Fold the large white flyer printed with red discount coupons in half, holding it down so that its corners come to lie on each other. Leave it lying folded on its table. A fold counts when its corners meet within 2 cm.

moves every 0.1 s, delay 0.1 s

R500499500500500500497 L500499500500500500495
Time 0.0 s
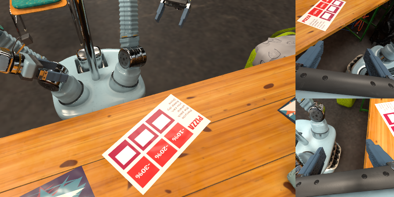C550 R424648403568564536560480423094e346634447 L522640463462553424412506548094e478638540

R504500500496499498500 L501499497
R510501500489497496495 L502500491501499500495
R515503500483495494500 L503502485
R519505500480493493500 L504503481502499500495
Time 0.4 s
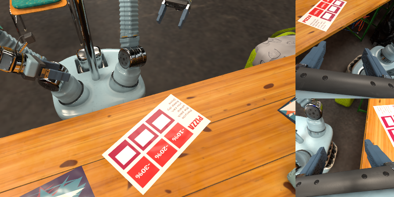C550 R428649403570565530562467429088e345635448 L522640459463554425412505547084e479637539

R522506501477493493500 L505503477502499499500
R523507502475492493495 L505502474502499499496
R525509503473492493500 L505503471502499499500
R527510504471491494500 L506503468502498500495
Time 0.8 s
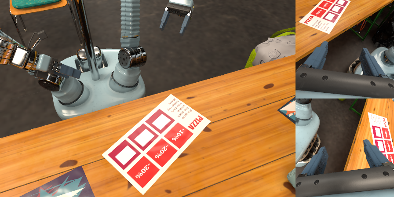C550 R438653403574566515564439453083e342636449 L524642448464557426412504547075e483634534

R527511505469491496500 L507504466502498500500
R528513505467490497495e494504499 L507504464503498499495
R528514504466490498500 L507505463503498499500
R527515505465490499497 L507505462502498499495
